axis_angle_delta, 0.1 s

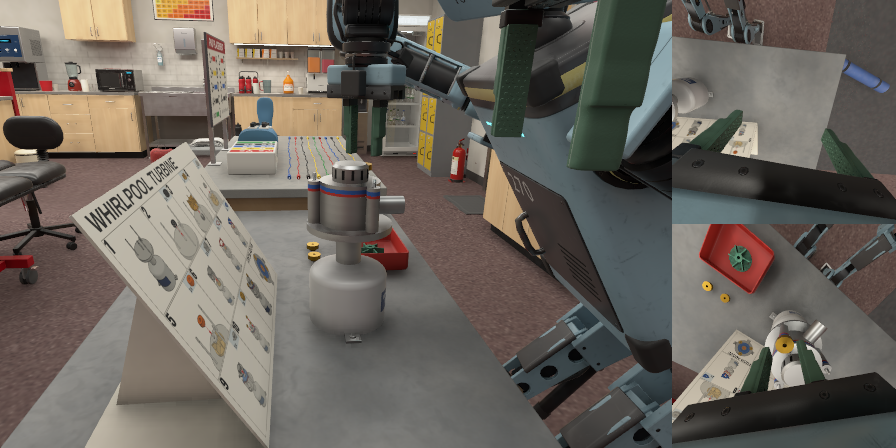R 389 1 272, -1 1 -100, -84 54 1, 35. L 295 417 347, 0 0 -100, 0 100 0, 110. Base. Camera 408 682 375, 3 -95 -32, -100 -4 1

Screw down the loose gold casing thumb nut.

right rotation: 0.00 0.00 1.00 28.0
left position: 0.0 0.0 0.0
